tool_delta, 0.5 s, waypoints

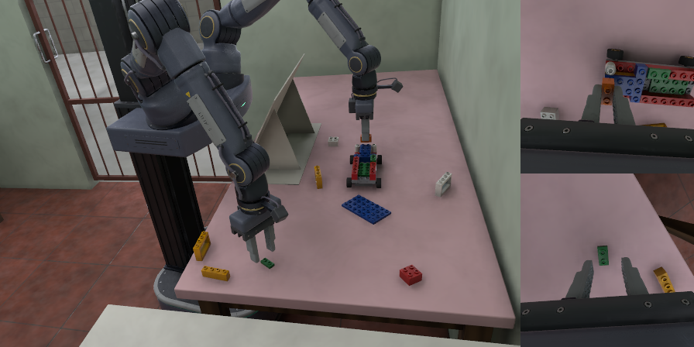R -81 634 749, 0 100 0, -74 0 -67, 38. L 233 585 1160, 0 100 0, -24 0 -97, 15. Base. Camera 1417, -7 50 86, 99 14 0

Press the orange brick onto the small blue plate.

R500500500 L499502509500500502486 B500500500
